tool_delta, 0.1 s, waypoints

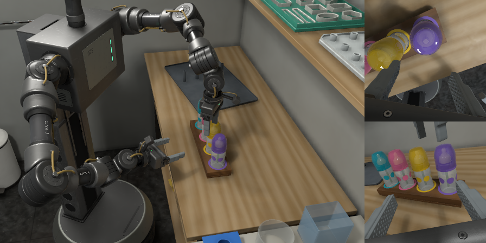R -27 890 1007, 79 20 58, 59 1 -80, 88. L 113 840 1073, 0 100 0, -43 0 -90, 72. Base. Camera 1855, 0 61 80, 100 -1 0

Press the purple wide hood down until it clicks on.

R500499500499500499500 L427513474500500500500 B500500500
